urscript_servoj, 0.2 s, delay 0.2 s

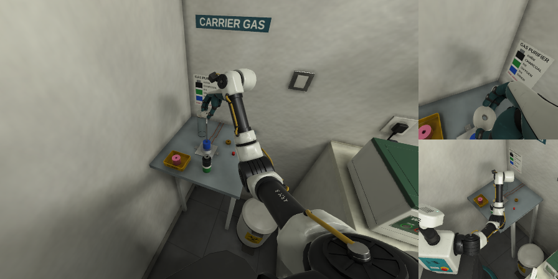R joints 52 19 88 35 -97 20, 626 -284 243, 4 41 -91, 100 -8 0, 38, tips 16 20 124, 24 73 125, 7 73 125, -10 42 56, -22 42 51. Torso joints 360. Base. Head -25 40. Camera 84 -40 618, 67 -32 -67, -42 -91 1
servoj([0.9022, 0.3389, 1.5356, 0.6168, -1.6951, 0.3507])
rq_move(154)
set_thumb([0.016, 0.020, 0.124])
set_index([0.024, 0.073, 0.125])
set_middle([0.007, 0.073, 0.125])
set_ring([-0.010, 0.042, 0.056])
set_little([-0.022, 0.042, 0.051])
set_torso([0.360])
set_base([0.000, 0.000, 0.0000])
set_head([-0.4335, 0.7042])

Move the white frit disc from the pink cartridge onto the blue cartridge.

servoj([0.8919, 0.3388, 1.5318, 0.6105, -1.6874, 0.3413])
rq_move(194)
set_thumb([0.017, 0.032, 0.122])
set_index([0.023, 0.067, 0.124])
set_middle([0.006, 0.067, 0.124])
set_ring([-0.010, 0.042, 0.057])
set_head([-0.4316, 0.7042])
